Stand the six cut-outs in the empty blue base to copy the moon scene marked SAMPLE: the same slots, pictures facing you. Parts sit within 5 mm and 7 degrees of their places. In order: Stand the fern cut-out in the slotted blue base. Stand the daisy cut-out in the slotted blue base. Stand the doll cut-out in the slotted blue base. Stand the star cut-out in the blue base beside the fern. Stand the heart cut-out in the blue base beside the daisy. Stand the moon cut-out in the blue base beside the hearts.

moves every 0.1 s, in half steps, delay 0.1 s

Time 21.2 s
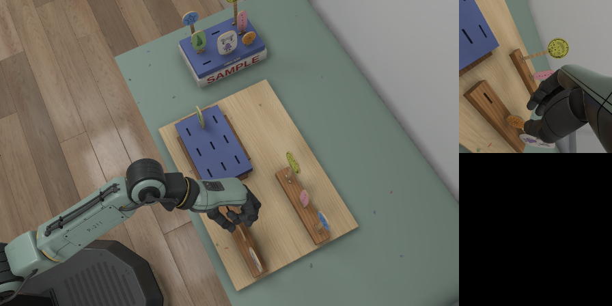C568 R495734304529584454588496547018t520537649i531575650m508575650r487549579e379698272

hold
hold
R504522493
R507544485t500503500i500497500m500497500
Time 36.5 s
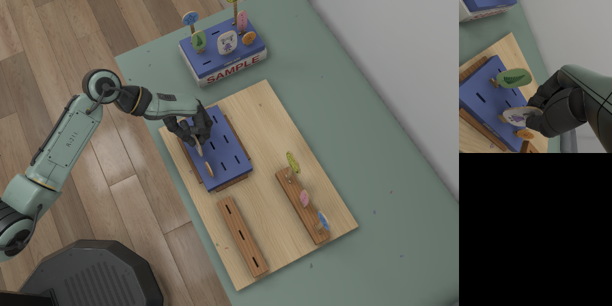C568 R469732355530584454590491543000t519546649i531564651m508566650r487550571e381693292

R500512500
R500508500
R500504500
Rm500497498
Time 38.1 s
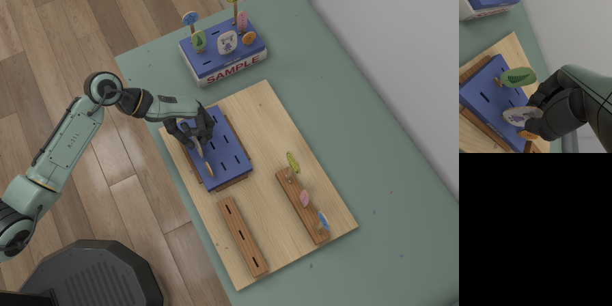C568 R469735355530584454590491543013t519540649i531571651m509573650r487549573e381694292

Rr500500504
Rr500500503
hold
hold
R507480487
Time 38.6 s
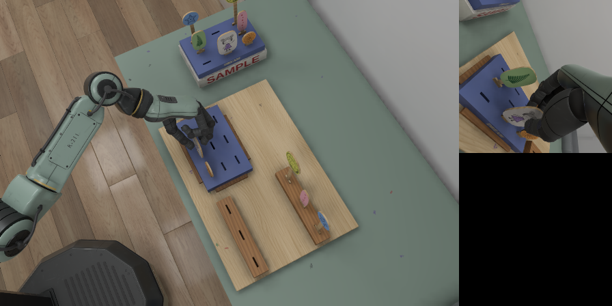C568 R469735355530584454590491543015t519539649i530573650m509573650r487548580e381694292

R516458473
R531446459498500500500
R546442446494500499500t500499499i500501500m499501500
R565452442490500498500t500498499i500502500m499502500
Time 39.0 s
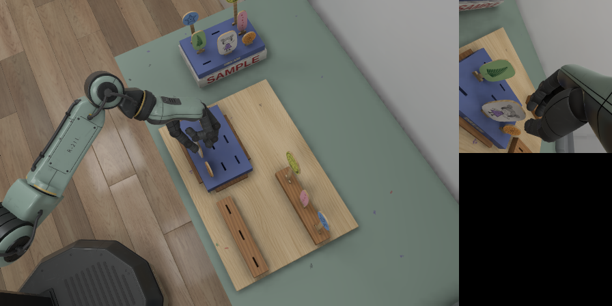C568 R474725348530583454590491543015t519539649i530573650m509573650r487549580e382694290

R579464443490498498500t500498500m500502500
R587476444491498496500
R590482447491498496500
R590486447491498496500
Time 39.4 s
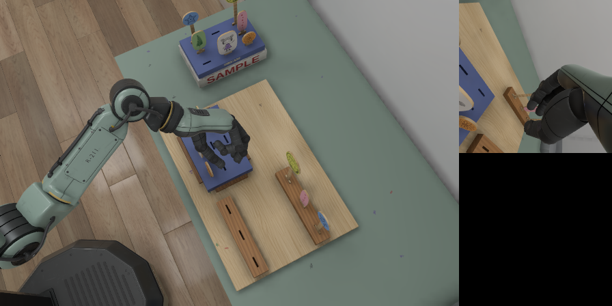C568 R492718335532579448589493545019t519537649i530575650m508575650r487549580e388693289

R592486449489498496500
R592490449489498496500
R592492451491498496500
R594494452491498496500
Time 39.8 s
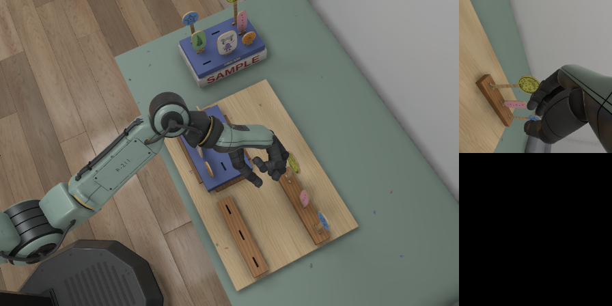C568 R513715323534574442589495546019t519537649i530575650m508575650r487549580e399689290

R594492450493498496500
R587494452495498497500
R580500457495498497500
R559510469496498497500
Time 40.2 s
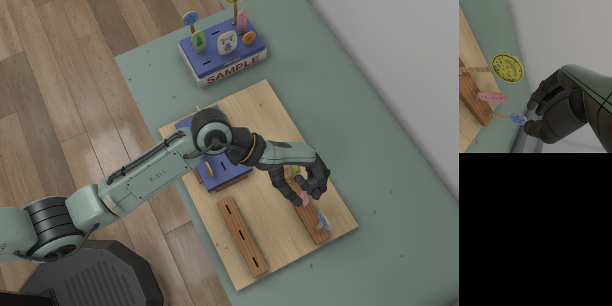C568 R535714311536570438588497547019t519537649i530575650m508575650r487549580e414682290

R536516483498498498500
R514512493
hold
hold
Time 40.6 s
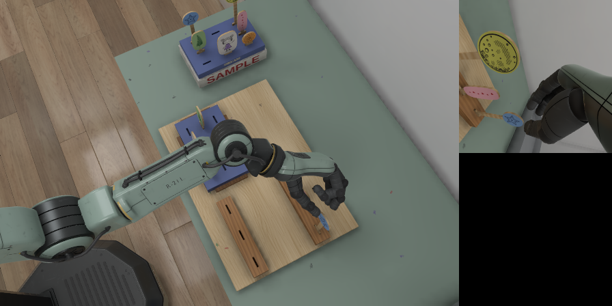C568 R540716308536569437588497548019t519537649i530575650m508575650r487549580e417680289

R500500502
hold
hold
R503516495
R509532487
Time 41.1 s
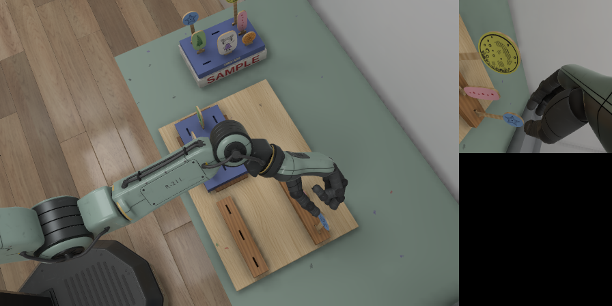C568 R540716309537569437588497548019t519537649i530575650m508575650r487549580e417680289

R510538482
R510538482t500503500i500499500m500498500
R507538485t501503499m500499500
R504530493t501506498i500498499m500498499r500500497
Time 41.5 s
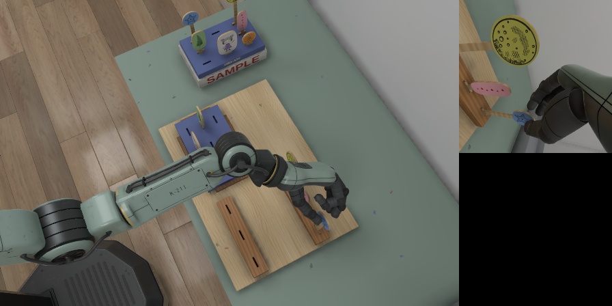C568 R542724305537569437588497548018t519537649i530575650m508575650r487549580e418680288

R500516498t500501500i500498500m500498500r499500500
Rt500502500i500499500r499500500
Rt500503500i500499500m500499500r500500498
Rt500499500m500499500r500500501
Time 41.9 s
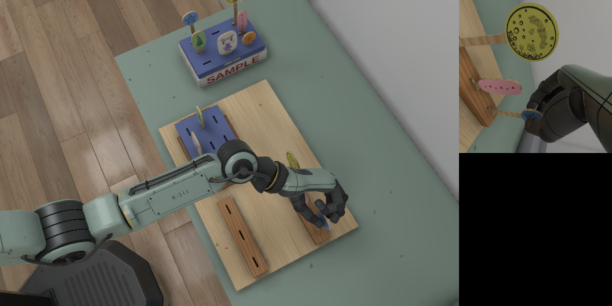C568 R543728304537569437588497548012t520541648i530573650m508572650r486548579e418680288

Rt500502500i500496500m500496500
Rt500502501
Rm500495500
Rt500503500i500496500m500495500
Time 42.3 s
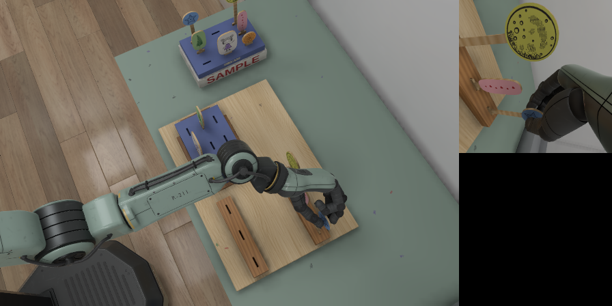C568 R543728304537569437588497548006t520544649i530569650m508569650r486548580e418680288

Rt500505500i500496500m500495500
Ri500496500m500495500
Rt499500500i500495500m499500500
Rt500504499i500499500m499498499
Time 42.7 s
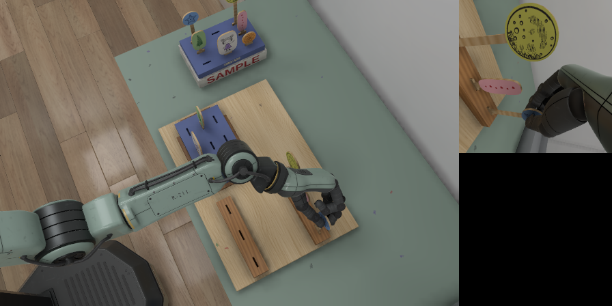C568 R543728304537569437588497548001t520545649i531566650m509565651r486548580e418680288

Rt500507497i499499499m499497498r500500497
Rr500500496
Rt501508498i500498499m500496498
Ri500497499r500500497
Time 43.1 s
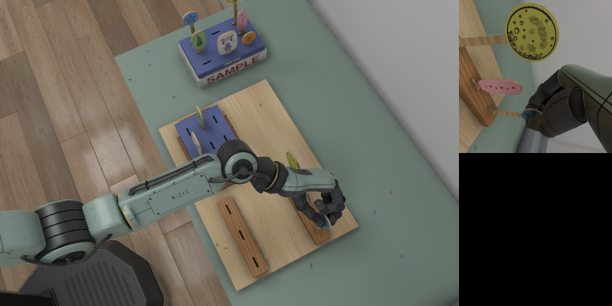C568 R543728304537569437588497548001t519546649i530566650m508565650r486549577e418680288

Rr500500497
hold
R500496502r500501497
R500480500
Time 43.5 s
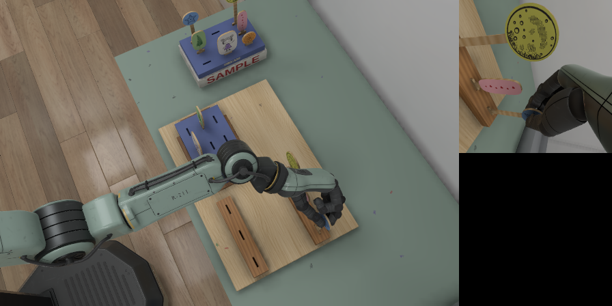C568 R543728304537569437588497548000t520546649i531565650m508565650r486549573e418680288

R498464502
R489460506
R477466512
R454476525
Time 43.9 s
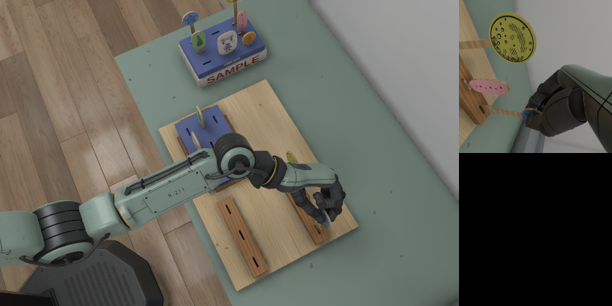C568 R541721305537569438588496548000t520546649i531566650m508565650r486550572e417681287

R431488537
R421492549
R421494559
R425494568
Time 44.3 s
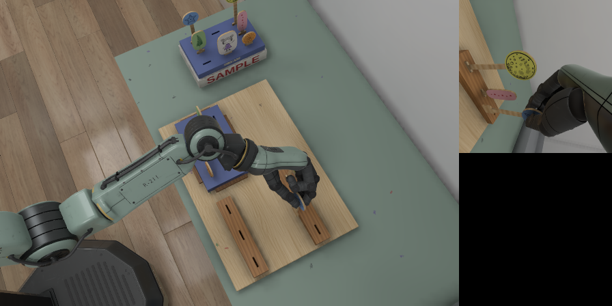C568 R526718315538569438587496548000t520546649i531566650m508565650r486550572e407686288

R432496574
R437494579
R439494581
R442494584
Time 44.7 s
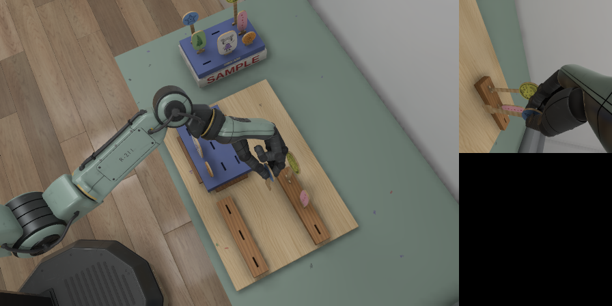C568 R511716331537569438587496548000t520546649i531566650m508565650r486550572e400688293

R444494585
R444494585
R446496585
R446494587
